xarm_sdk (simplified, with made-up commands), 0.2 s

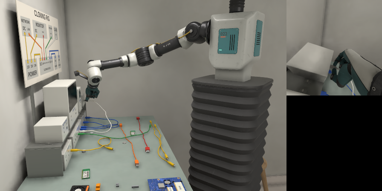R 267 -771 143, 18 -30 -94, -77 -63 5, 2, tips 15 34 107, 18 57 110, 7 45 63, -10 43 56, -22 42 51. Base. Camera 1101 370 470, -75 -62 -21, -64 77 0
arm.set_servo_cartesian([266.8, -771.5, 142.6, 176.9, -20.1, -49.8])
arm.set_gripper_position(14)
arm.move_thumb(14.9, 34.1, 106.9)
arm.move_index(18.2, 56.7, 110.0)
arm.move_middle(6.7, 44.7, 63.0)
arm.move_ring(-10.4, 43.3, 55.6)
arm.move_little(-21.6, 42.0, 50.9)
base.move(0.0, 0.0, 0.0)

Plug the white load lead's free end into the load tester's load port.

arm.set_servo_cartesian([271.2, -777.0, 142.4, 176.9, -20.4, -49.6])
arm.set_gripper_position(0)
arm.move_thumb(21.2, 59.1, 88.9)
arm.move_index(25.1, 29.8, 87.0)
arm.move_middle(6.7, 44.9, 63.4)
arm.move_ring(-10.2, 43.0, 55.6)
arm.move_little(-21.1, 42.0, 51.3)
base.move(0.1, -0.3, 0.0)
